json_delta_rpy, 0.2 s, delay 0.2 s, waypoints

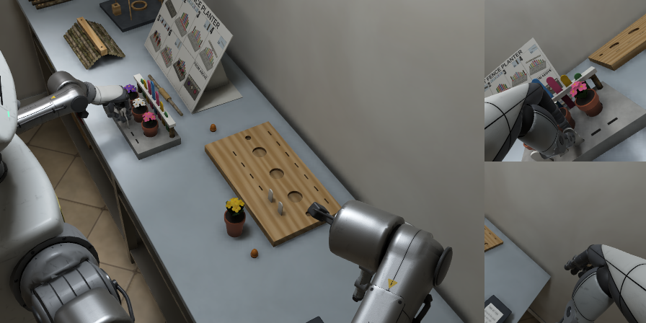R 496 -458 515, 0 0 -100, 100 0 0, 104, tips 9 -10 133, 25 112 135, 7 113 135, -11 113 131. L 543 552 69, 24 -3 -97, -96 12 -25, 0, tips 17 -41 133, 18 -59 136, 7 -48 68, -11 -46 60. Base. Camera -15 -723 1327, 43 53 -73, 79 -61 2

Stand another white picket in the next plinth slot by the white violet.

{"right": {"position": {"x": 0.0, "y": -0.1, "z": 0.1}, "rotation": {"roll": 0.0, "pitch": -0.1, "yaw": 0.0}}, "left": {"position": {"x": 0.6, "y": -0.2, "z": 17.7}, "grip": 0.08, "thumb": {"thumb_x": -1.2, "thumb_y": 9.2, "thumb_z": 1.1}, "index": {"index_x": -0.8, "index_y": -10.1, "index_z": -0.9}, "middle": {"middle_x": 0.0, "middle_y": 1.0, "middle_z": 8.0}, "ring": {"ring_x": 0.0, "ring_y": 1.0, "ring_z": 6.0}}, "base": {"forward": 0.1, "left": 0.0, "turn_left": -0.1}}
